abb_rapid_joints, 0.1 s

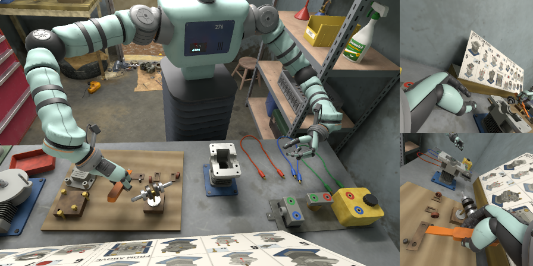R joints 62 83 -74 84 144 -58 -34, 493 -379 109, -16 6 -99, 66 75 -6, 14, tips 0 26 102, 17 50 105, 2 55 105. L joints 34 45 -26 86 131 -49 23, 541 136 158, -19 -95 -26, -98 20 0, 5, tips 13 -26 104, 13 -52 105, 5 -37 62. Torso joints 258. Base. Camera 871 -292 678, -65 24 -72, 29 96 6
T_ROB_R: MoveAbsJ [62.4,83.3,-73.6,84.2,144.2,-57.7,-33.8], vmax, fine, tool0;
T_ROB_R: g_MoveTo 13.7;
T_ROB_R: Set_thumb [0.2,26.4,102.0];
T_ROB_R: Set_index [17.1,50.4,105.0];
T_ROB_R: Set_middle [2.5,55.0,105.0];
T_ROB_L: MoveAbsJ [33.6,44.6,-25.5,85.8,131.2,-48.6,23.2], vmax, fine, tool0;
T_ROB_L: g_MoveTo 5.4;
T_ROB_L: Set_thumb [12.8,-26.5,104.4];
T_ROB_L: Set_index [12.9,-52.0,105.1];
T_ROB_L: Set_middle [5.3,-36.9,62.4];
Set_torso [258.3];
Set_base [0.0,0.0,0.0];

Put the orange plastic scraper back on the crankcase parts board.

T_ROB_R: MoveAbsJ [57.9,75.2,-69.2,68.5,154.4,-72.3,-46.0], vmax, fine, tool0;
T_ROB_R: g_MoveTo 0.2;
T_ROB_R: Set_thumb [14.1,59.6,86.1];
T_ROB_R: Set_index [16.6,32.6,97.2];
T_ROB_R: Set_middle [4.0,37.7,95.9];
T_ROB_L: MoveAbsJ [33.5,44.5,-25.5,85.7,131.3,-48.7,23.1], vmax, fine, tool0;
T_ROB_L: g_MoveTo 5.7;
T_ROB_L: Set_thumb [12.8,-26.3,104.5];
T_ROB_L: Set_index [12.5,-52.5,105.1];
T_ROB_L: Set_middle [4.6,-36.8,62.5];
